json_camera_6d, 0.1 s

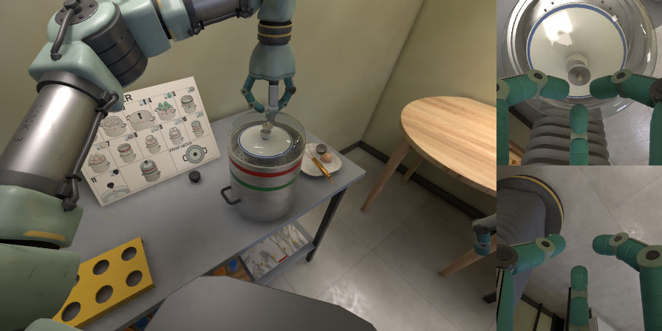R 412 148 352, 1 72 70, 82 40 -41, 30, tips 0 -23 146, 20 12 146, -20 12 146. L 46 -119 499, 0 72 69, 84 -37 39, 22, tips 0 19 133, 16 -9 133, -16 -10 133. Base. Head 14 44. Camera 570, 0 -72 -70
{"right": {"position": [0.412, 0.148, 0.352], "rotation": [0.572, -0.573, 0.587, 0.820, 0.395, -0.414], "gripper": 0.030, "thumb": [0.000, -0.023, 0.146], "index": [0.020, 0.012, 0.146], "middle": [-0.020, 0.012, 0.146]}, "left": {"position": [0.046, -0.119, 0.499], "rotation": [-0.535, -0.587, 0.607, 0.845, -0.372, 0.385], "gripper": 0.022, "thumb": [0.000, 0.019, 0.133], "index": [0.016, -0.009, 0.133], "middle": [-0.016, -0.010, 0.133]}, "base": [0.000, 0.000, 0.000], "head": [0.243, 0.769]}

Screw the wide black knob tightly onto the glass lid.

{"right": {"position": [0.412, 0.148, 0.352], "rotation": [0.572, -0.573, 0.587, 0.820, 0.396, -0.414], "gripper": 0.030, "thumb": [0.000, -0.024, 0.146], "index": [0.020, 0.012, 0.146], "middle": [-0.020, 0.012, 0.147]}, "left": {"position": [0.047, -0.127, 0.491], "rotation": [-0.535, -0.587, 0.608, 0.845, -0.372, 0.385], "gripper": 0.022, "thumb": [0.000, 0.019, 0.133], "index": [0.016, -0.010, 0.132], "middle": [-0.016, -0.010, 0.133]}, "base": [0.000, 0.000, 0.000], "head": [0.244, 0.769]}
